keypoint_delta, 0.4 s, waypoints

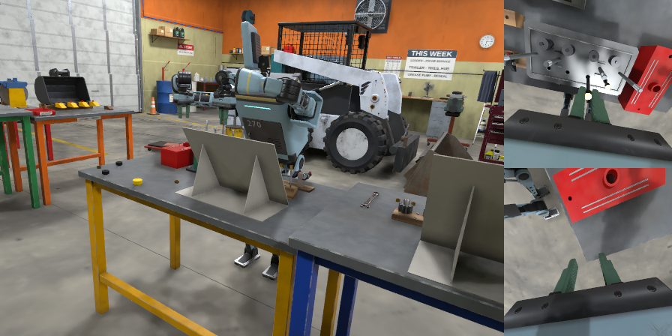R -371 263 1933, -1 100 0, -66 0 -75, 40. L -124 242 1640, 1 100 0, -83 0 55, 12. Base. Camera 1269, 2 27 96, 100 -6 0

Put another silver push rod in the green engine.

R500500500500500500500500500 L500557500509500494491500506 B500500500
